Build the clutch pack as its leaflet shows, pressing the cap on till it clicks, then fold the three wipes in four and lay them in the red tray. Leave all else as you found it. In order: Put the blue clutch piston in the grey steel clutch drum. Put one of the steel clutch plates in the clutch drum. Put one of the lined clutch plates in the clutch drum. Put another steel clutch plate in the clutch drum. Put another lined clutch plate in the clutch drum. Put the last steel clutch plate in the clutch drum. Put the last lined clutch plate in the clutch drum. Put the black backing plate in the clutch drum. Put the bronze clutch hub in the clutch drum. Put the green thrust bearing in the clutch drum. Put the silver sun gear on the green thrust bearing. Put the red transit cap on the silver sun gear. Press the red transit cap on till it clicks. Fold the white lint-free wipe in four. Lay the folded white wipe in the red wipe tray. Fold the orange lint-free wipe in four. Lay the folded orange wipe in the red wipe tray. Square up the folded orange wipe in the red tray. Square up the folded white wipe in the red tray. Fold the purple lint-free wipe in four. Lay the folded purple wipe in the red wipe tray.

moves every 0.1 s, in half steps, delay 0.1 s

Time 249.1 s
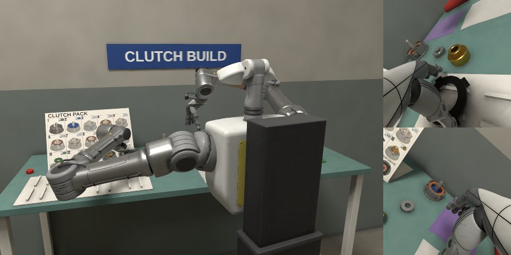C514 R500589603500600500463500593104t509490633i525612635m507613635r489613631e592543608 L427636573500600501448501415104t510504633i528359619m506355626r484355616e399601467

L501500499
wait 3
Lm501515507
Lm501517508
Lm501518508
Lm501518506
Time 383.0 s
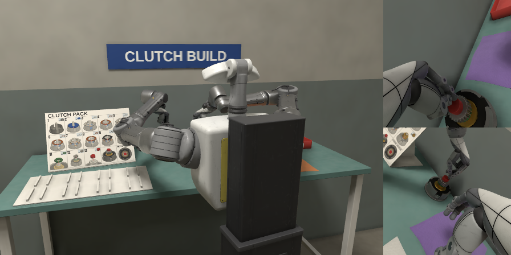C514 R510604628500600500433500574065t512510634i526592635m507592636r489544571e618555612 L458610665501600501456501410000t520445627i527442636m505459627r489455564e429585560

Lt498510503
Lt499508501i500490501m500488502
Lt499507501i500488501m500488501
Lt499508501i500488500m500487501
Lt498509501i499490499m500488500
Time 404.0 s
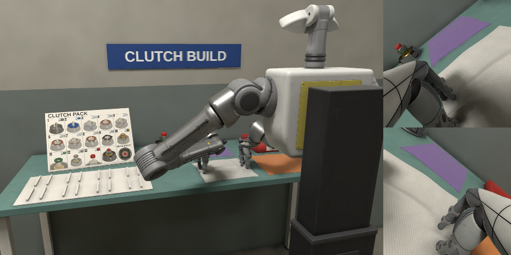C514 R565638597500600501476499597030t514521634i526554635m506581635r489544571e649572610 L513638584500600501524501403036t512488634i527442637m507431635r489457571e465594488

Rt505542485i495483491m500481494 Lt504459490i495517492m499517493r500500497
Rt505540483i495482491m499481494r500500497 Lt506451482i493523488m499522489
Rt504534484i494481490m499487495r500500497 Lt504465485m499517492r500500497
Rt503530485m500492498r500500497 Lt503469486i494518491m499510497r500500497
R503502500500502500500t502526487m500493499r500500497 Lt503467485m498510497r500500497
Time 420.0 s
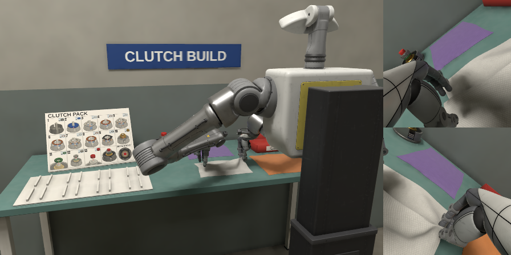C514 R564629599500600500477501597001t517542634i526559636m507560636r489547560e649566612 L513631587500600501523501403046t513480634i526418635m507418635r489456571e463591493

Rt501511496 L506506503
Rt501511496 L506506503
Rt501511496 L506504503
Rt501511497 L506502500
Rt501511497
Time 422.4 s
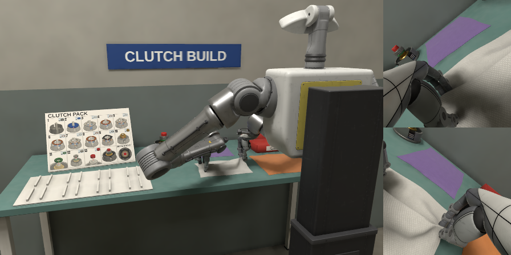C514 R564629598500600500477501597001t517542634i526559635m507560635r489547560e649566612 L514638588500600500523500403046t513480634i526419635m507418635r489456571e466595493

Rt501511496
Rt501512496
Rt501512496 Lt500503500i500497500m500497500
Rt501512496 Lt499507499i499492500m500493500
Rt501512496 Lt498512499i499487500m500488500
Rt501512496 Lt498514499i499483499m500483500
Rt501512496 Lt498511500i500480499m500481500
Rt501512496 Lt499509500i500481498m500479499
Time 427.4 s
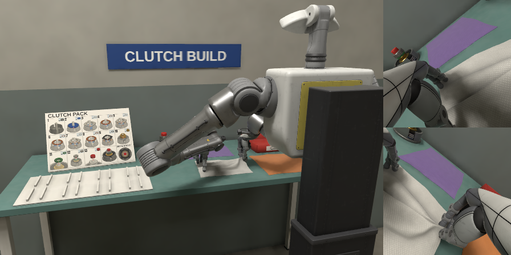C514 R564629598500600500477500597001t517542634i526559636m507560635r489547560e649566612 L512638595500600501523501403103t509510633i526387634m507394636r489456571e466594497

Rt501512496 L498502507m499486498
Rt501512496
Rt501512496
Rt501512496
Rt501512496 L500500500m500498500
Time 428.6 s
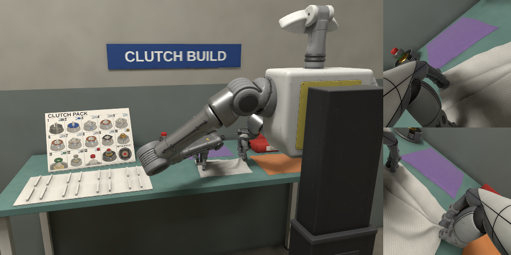C514 R564629599500600500477501597001t517542634i526559636m507560635r489547560e649566612 L512637595500600500523500403082t511497634i526401636m507397635r489456571e466594499

Rt501512496 L506492497t502489500i500511500m500510500
Rt501512496 Lt502489500i500511500m500511500
Rt501512496 Lt501491500i500505500m500511500
Rt501512496 Lt500498500i500505500m500511500
Rt501512496 L501498499t500498500m500505500
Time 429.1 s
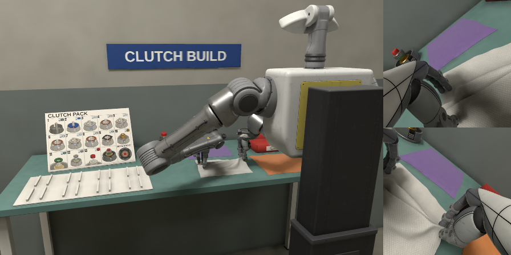C514 R564629599500600500477501597001t517542634i526559636m507560635r489547560e649566612 L513636595500600500523500403048t514480634i526417636m507414635r489456571e466594499

Rt501512496 Lt500502500i500501500m500501500
Rt501512496 Lt500496500i500502500m500501500
Rt501512496 Lt500499500i500501500m500502500
Rt501512496 Lt500498500i500502500m500501500
Rt501512496 Li500499500m500501500
Rt501512496 Li500499500
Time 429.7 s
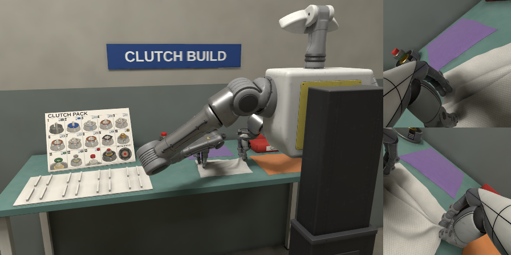C514 R564629599500600500477501597001t517542634i526559636m507560635r489547560e649566612 L513636595500600500523500403042t514478634i526420636m507420635r489456571e465594499

Rt501512496
Rt501512496
Rt501512496
Rt501512496
Rt501512496 L503500497
Rt501512496 L504502499
Rt501512496 L504506499
Rt501512496 L504506499
Rt501512496 L504506496
Rt501512496 L504506496
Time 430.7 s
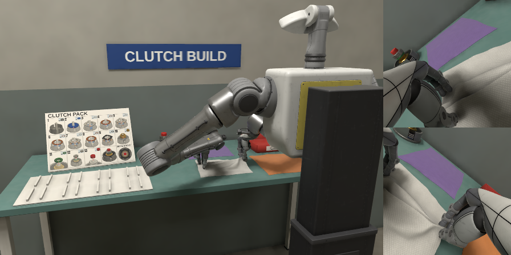C514 R564629599500600500477501597001t517542634i526559636m507560635r489547560e649566612 L513638595500600500523500403042t514478634i526420636m507420635r489456571e466595499

Rt501512496 L503504497
Rt501512496 L503502497
Rt501512496 Li500501500
Rt501512496 L503502497500500500500
Rt501512496
Rt501512496
Rt501512496 Lt500497500i500504500m500503500
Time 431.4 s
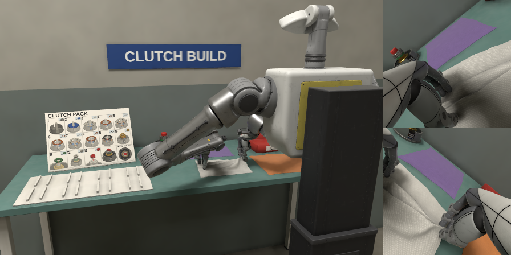C514 R564629598500600500477501597001t517542634i526559636m507560635r489547560e649566612 L513638595500600501524500403042t514478634i526420635m507420635r489456571e466595498

Rt501512496 Lt501493500i500507500m500506500
Rt501512496 Lt502490500i500511500m500510500
Rt501512496 Lt500499500i500503500m500501500
Rt501512496 Lt500496499i499506498m500502499r500500499
Rt501512496 Lt501491498i499509498m500504499r500500497
Rt501512496 Lt501489498m500506499
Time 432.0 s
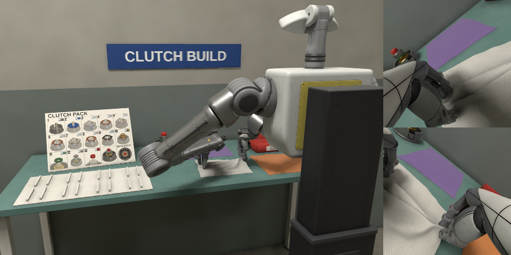C514 R564629599500600500477501597001t517542634i526559636m507560635r489547560e649566612 L513638595500600501524501403031t515472634i526423636m507426635r489456571e466595498

Rt501512496 Lt500492498r500500497
Rt501512496 Lt500496499i500505499m500502499r500500497
Rt501512496 Lt499497500i500505499m500502500r500500497
Rt501512496 Lt499498500r500499497
Rt501512496 Lt499498500i499504499m500502500r500499497
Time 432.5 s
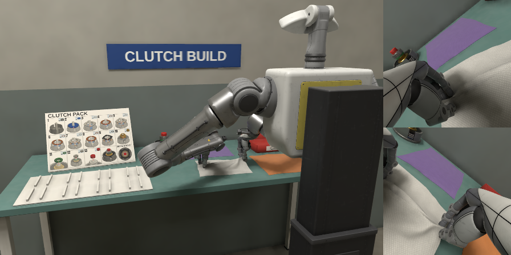C514 R564629599500600500477501597001t517542634i526559636m507560635r489547560e649566612 L513638595500600501524500403013t517461632i526431635m507432634r489456566e467595498

Rt501512496 Lt499497499i499505499m500503499r500499497
Rt501512496 Lt499497499r500499497
Rt501512496 Lt499498500
Rt501512496 Lt499499500i500503500m500501500r500499498
Rt501512496 Lt499499500i500503500r500499499
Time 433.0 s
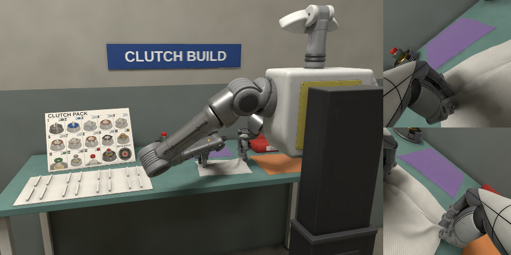C514 R564629599500600500477501597001t517542634i526559636m507560635r489547560e649566612 L513638595500600500523500403007t517458632i525434635m507436633r489454560e467595498

Rt501512496 Lt499498499i500504499m500501500
Rt501512496 Lt499498499m500502500
Rt501512496 Lt499498499
Rt501512496 Lt499498500
Rt501512496 Lt499498500
Rt501512496 Lt499498500
Rt501512496 Lt499498500i499503500
Rt501512496 Lt499498500
Rt501512496 Lt499497499i500504500m500502500
Rt501512496 Lt500497499i500504499
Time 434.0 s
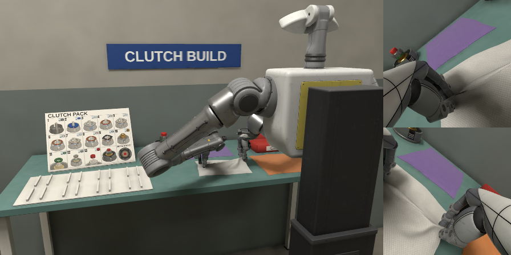C514 R564629599500600500477501597001t517542634i526559636m507560635r489547560e649566612 L513638595500600500523500403004t518457632i525437635m507437634r489454560e466595498

Rt501512496 Lt500496499m500503500
Rt501512496 L503500497t500496499i499504499
Rt501512496 Lt500496499
Rt501512496 Lt500496499i499505499m500503499
Rt501512496 Lt500496499
Rt501512496 Lt500495499
Rt501512496 Lt500495499m499503499
Rt501512496 Lt500495499i500505499m499504499
Rt501512496 Lt500494498
R503498500t501512496 L501498499t500494498
R501496501t501512496 Lt500493498i499505499m500504499
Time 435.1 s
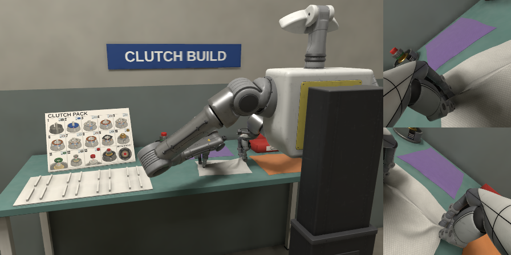C514 R564629599500600500477501597001t517542634i526559636m507560635r489547560e649566612 L513638595500600500523500403002t517457633i525439635m506439635r489454560e466595498

R501494504t501512496 L501494499t500493498
R501492507t501512496 L501488499t500493497i499505498
R500488511t501512496 L501480499t500492497m500504498
R500486514t501512496 L503476500t501492497
R500486517t501512496 L501472501t500492497
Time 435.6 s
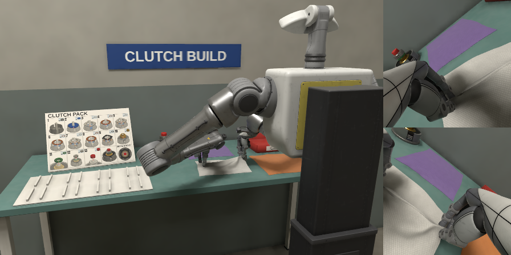C514 R563627601500600500477501597001t517542634i526559636m507560635r489547560e649564613 L513635595500600500523500403001t517457633i525440635m507440635r489454560e466594499

R498484518t501512496 L501468504t500492498
R497482520t501512496 L498468507t500492498
R495482521t501512496 L498472510t500492498
R497482523t501512496e501478507 L498472513t500492497
R498482521t501512496 L498472516t500492497
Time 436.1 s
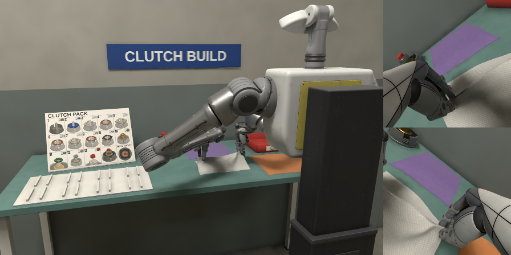C514 R562623606501600499477501597001t517542634i526559636m507560635r489547560e650561614 L513628597500600500524500403001t517457634i525440635m507440635r489454560e464591502

R498482521t501512496 L497474517t500492497
R497482523t501512496 L497476520t500492497e495484524
R497482523t501512496 L497478520t500492497e495484524
R498482521t501512496 L497478520t500492497
R498484521t501512496 L498478518t500492498
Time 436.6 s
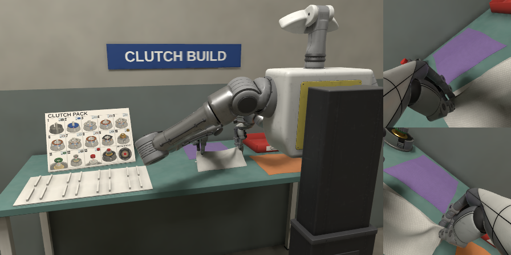C514 R560619613501600500477501597001t517542634i526559635m507560635r489547560e651556615 L511622602500600500523500403001t517457633i525440635m507440635r489454560e463588507

R497482520t501512497 L497476520t500492498
R498482521t501512497 L497476520t500492498
R498482521t501512496 L497476520t500492497
R498482521t501511496m500493497 L497476520t500492497
R498482521t501511496 L497478520t500492497
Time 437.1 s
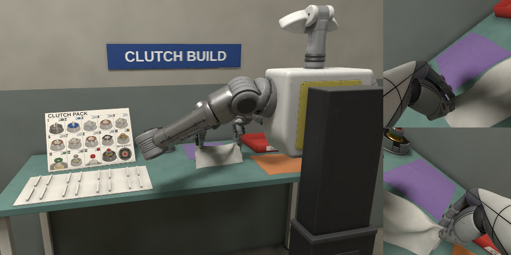C514 R559614620501600499477501597001t517543634i526559636m507560636r489547560e651552616 L510616608500600500523500403001t517457633i525440635m507439635r489454560e462585514

R498482521t501511496 L497478520t500492497
R497482520t501511496e497484503 L497476520t500492497
R497484520t501511496e497482503 L498476518t500492497
R497484520t501512496 L497480517t500492497
R498486516t501512496 L498482516t500492497
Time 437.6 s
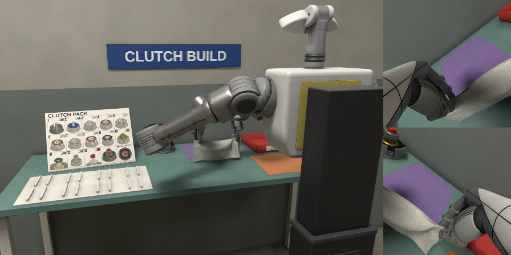C514 R558610625501600499477501597001t517542634i526559635m507560635r489547560e651548617 L508611614500600500523500403001t517457633i525440635m507440635r489454560e462582519

R501488513t501512496 L500484511t500492497
R500490508t501512496 L500488508t500492498
R501492504t501512496 L501492504t500492498
R501496501t501512496 L501494501t500492498
Rt501512496 L501496499t500492497
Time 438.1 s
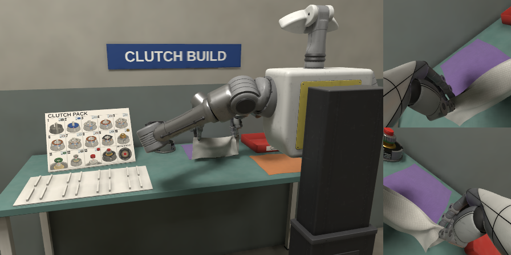C514 R557609628501600499477501597001t517542634i526559635m507559635r489547560e651547617 L508609616500600500523500403001t517457634i525440635m507439635r489454560e462581521

Rt501512496 Lt500492497
Rt501512496 Lt500492497
Rt501512496 Lt500492497
Rt501512496 Lt500492497
Rt501512496 Lt500492497
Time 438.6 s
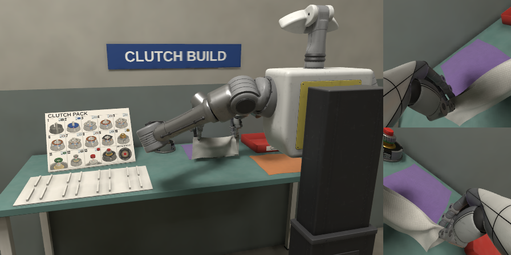C514 R557609628500600500477501597001t517542634i526559635m507559635r489547560e651547617 L508609616500600500523500403001t517457633i525440635m507439635r489454560e462581521

Rt501512496 Lt500492497
Rt501512496 Lt500492497
Rt501512496 Lt500492497
Rt501512496 Lt500492498
Rt501512496 Lt500492498
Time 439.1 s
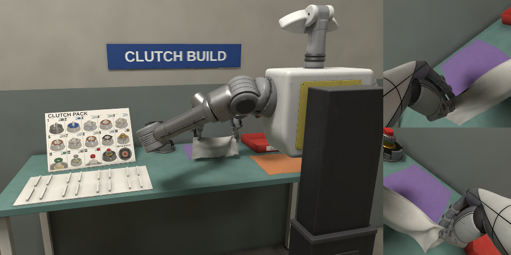C514 R557609628500600500477501597001t517542634i526559635m507559635r489547560e651547617 L508609616500600500523500403001t517457633i525440635m507440635r489454560e462581521

Rt501512496 Lt500492498
Rt501512496 Lt500492497
Rt501512496 Lt500492497
Rt501512496 Lt500492497
Rt501512496 Lt500492497
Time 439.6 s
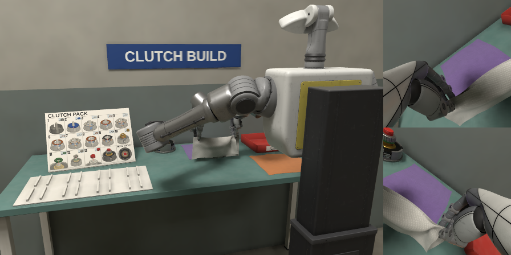C514 R557609628500600500477501597000t517542634i526559635m507559635r489547560e651547617 L508609616500600500523500403001t517457633i525440635m507439635r489454560e462581521

Rt501512496 Lt500492497
Rt501512496 Lt500492497
Rt501512496 Lt500492497
Rt501512496 Lt500492497
Rt501512496 Lt500492497
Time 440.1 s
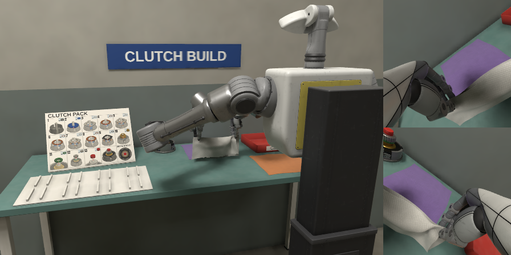C514 R557609628500600500477501597000t517542634i526559635m507559635r489547560e651547617 L508609616500600500523500403001t517457633i525440635m507440635r489454560e462581521

Rt501512496 Lt500492498
Rt501512496 Lt500492498
Rt501512496 Lt500492498
Rt501512496 Lt500492497
Rt501512496 Lt500492497
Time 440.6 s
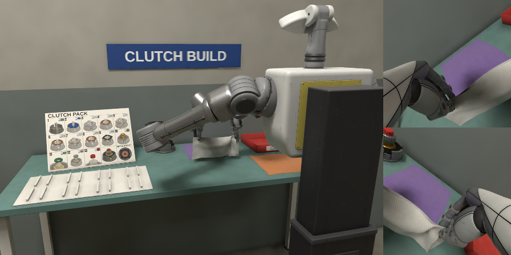C514 R557609628500600500477501597000t517542634i526558635m507559635r489547560e651547617 L508609616500600500523500403001t517457634i525440635m507439635r489454560e462581521

Rt501512496 Lt500492497
Rt501512496 Lt500492497
Rt501512496 Lt500492497
Rt501512496 Lt500492497
Rt501512496 Lt500492497
Rt501512496 Lt500492497
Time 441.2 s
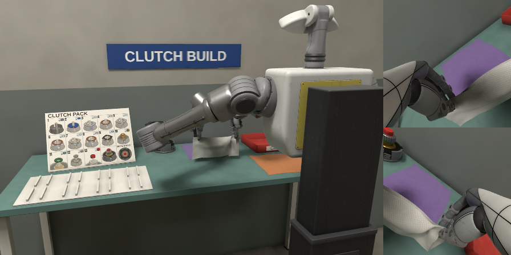C514 R557609628500600500477501597000t517542634i526558635m507559635r489547560e651547617 L508609616500600500523500403001t517457633i525440635m507440635r489454560e462581521

Rt501512496 Lt500492497
Rt501512496 Lt500492498
Rt501512496 Lt500492498
Rt501512496 Lt500492498
Rt501512496 Lt500492497
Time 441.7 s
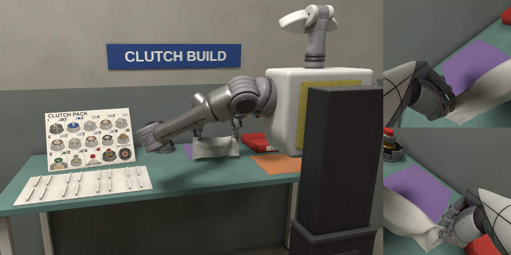C514 R557609628500600500477501597000t517542634i526558635m507559635r489547560e651547617 L508609616500600500523500403001t517457634i525440635m507439635r489454560e462581521

Rt501512496 Lt500492497
Rt501512496 Lt500492497
Rt501512496 Lt500492497
Rt501512496 Lt500492497
Rt501512496 Lt500492497
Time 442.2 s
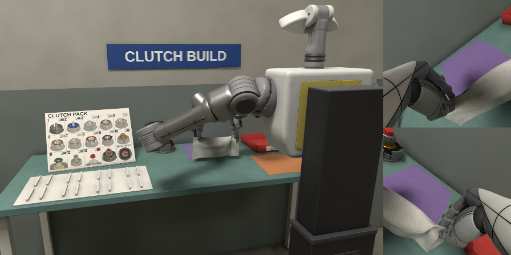C514 R557609628500600500477501597000t517542634i526558635m507559635r489547560e651547617 L508609616500600500523500403001t517457633i525440635m507439635r489454560e462581521

Rt501512496 Lt500492497
Rt501512496 Lt500492497
Rt501512496 Lt500492498
Rt501512496 Lt500492498
Rt501512496 Lt500492498
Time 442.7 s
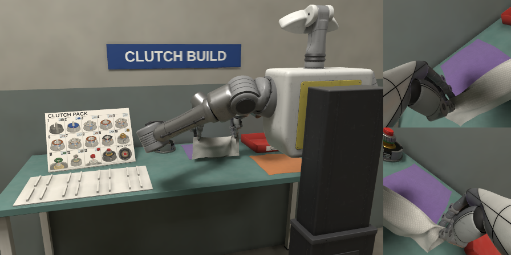C514 R557609628500600500477501597000t517542634i526558635m507559635r489547560e651547617 L508609616500600500523500403001t517457633i525440635m507440634r489454560e462581521

Rt501512496 Lt500492497
Rt501512496 Lt500492497
Rt501512496 Lt500492497
Rt501512496 Lt500492497
Rt501512496 Lt500492497
Rt501512496 Lt500492497
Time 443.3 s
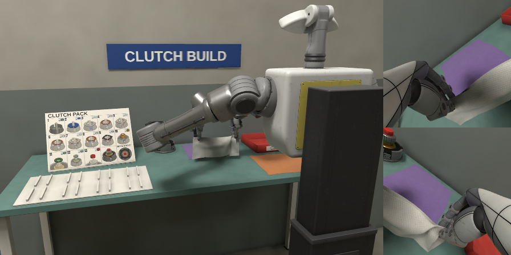C514 R557609628500600500477501597000t517542634i526558635m507559635r489547560e651547617 L508609616500600500523500403001t517457633i525440635m507439635r489454560e462581521

Rt501512496 Lt500492497
Rt501512496 Lt500492497
Rt501512496 Lt500492497
Rt501512496 Lt500492498
Rt501512496 Lt500492498
Rt501512496 Lt500492498
Rt501512496 Lt500492497
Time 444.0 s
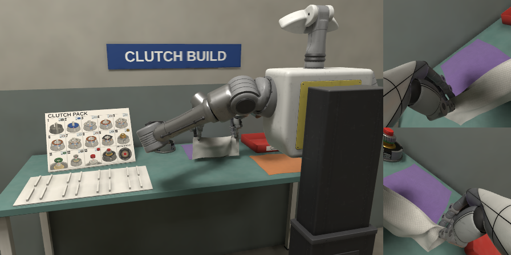C514 R557609628500600500477501597000t517542634i526558635m507559635r489547560e651547617 L508609616500600500523500403001t517457634i525440635m507439635r489454560e462581521

Rt501512496 Lt500492497
Rt501512496 Lt500492497
Rt501512496 Lt500492497
Rt501512496 Lt500492497
Rt501512496 Lt500492497
Rt501511496 Lt500492497
Rt501511496 Lt500492497
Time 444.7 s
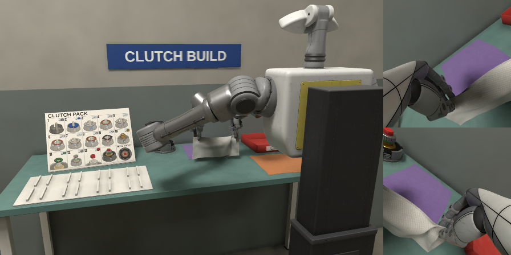C514 R557609628500600500477501597000t517542634i526558635m507559635r489547560e651547617 L508609616500600500523500403001t517457633i525440635m507440635r489454560e462581521

Rt501511496 Lt500492498
Rt501512496 Lt500492498
Rt501512496 Lt500492498
Rt501512496 Lt500492497
Rt501512496 Lt500492497
Rt501512496 Lt500492497
Rt501512496 Lt500492497
Rt501512496 Lt500492497
Rt501512496 Lt500492497
R503500497t501512496 L503500497t500492497
R504502496t501512496 L503502494t500492497
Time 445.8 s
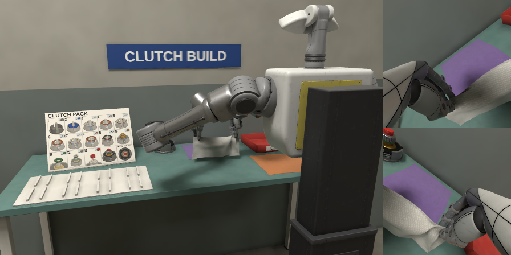C514 R557609628500600500477501597000t517542634i526558635m507559635r489547560e651547617 L508609616500600500523500403001t517457633i525440635m507440635r489454560e462581521

R504506493t501512496 L504506493t500492497
R504508490t501512496 L504508490t500492498
R506512486t501512496 L505512487t500492498
R507516482t501512496 L505514482t500492498
R509516478t501512496 L506516478t500492497
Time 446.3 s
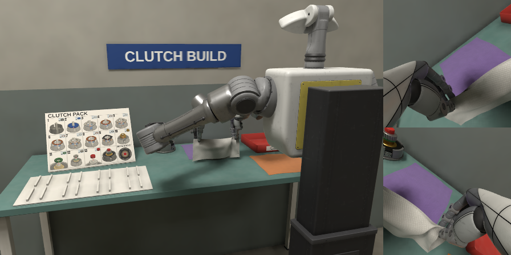C514 R558611626500600500477500597000t517542634i526558635m507559635r489547560e652550616 L508612614500600500523500403001t517457634i525440635m507439635r489454560e462582518

R509516475t501512496 L508514476t500492497
R511514473t501512496 L508514473t500492497
R509514472t501512496 L509514472t500492497
R508516473t501512496e499508499 L509514472t500492497
R509516475t501511496 L508516473t500492497
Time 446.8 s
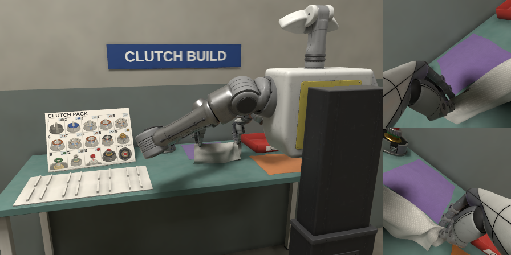C514 R559615620500600500477500597000t517542634i526558635m507559635r489547560e652553616 L509615608500600500523500403001t517457634i525440635m507439635r489454560e462584514

R509516475t501512496 L508518476t500492497
R508518476t501512496 L509518478t500492497
R508518476t501512496 L509518478t500492498
R509520478t501511496 L508518476t500492498e499506482
R508520476t501511496 L509518475t500492498e499506482
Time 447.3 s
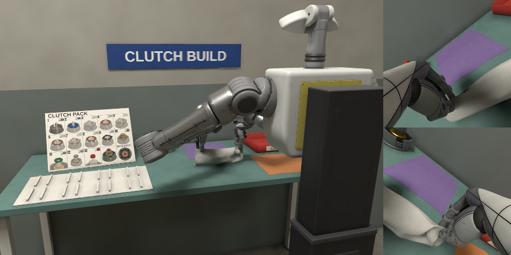C514 R561621613500600500477500597000t517542634i526558635m507559635r489547560e652558615 L511621601500600500523500403001t517457634i525440635m507440635r489454560e462587507

R508518476t501512496 L509518475t500492497e502508482
R509518475t501512497 L508518476t500492497e503510480
R509518475t501512497 L508520476t500492497e503510480
R508520476t501511496 L508520476t500492497e503510480
R506518478t501511496 L508518476t500492497e503510480
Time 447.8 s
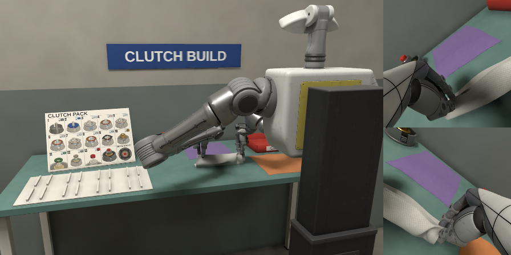C514 R563627607500600500477500597000t517543635i526558635m507559635r489547560e651563613 L512627595500600500523500403001t517457634i525440635m507439635r489454560e463590501

R508518476t501511496 L508518476t500492497e503508480
R509520475t501512496 L509518478t500492497
R508520476t501512496 L509518478t500492497
R509518478t501512496 L509518475t500492498
R509516478t501512496 L508518476t500492498
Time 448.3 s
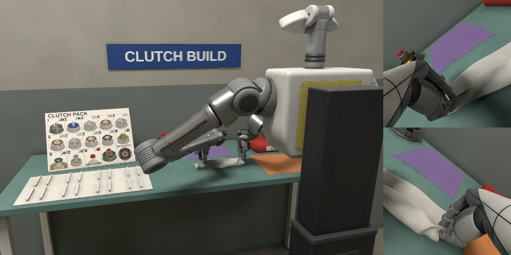C514 R564631602500600500477500597000t517543634i526558635m507559635r489547560e651567612 L514631590500600500523500403001t517457633i525440635m507440634r489454560e464592496

R508516479t501512496 L508516479t500492498
R506512483t501512496 L506512483t500492497
R505510487t501512496 L505510487t500492497
R504506490t501512496e497500500 L503506492t500492497
R503504494t501512496 L503504494t500492497
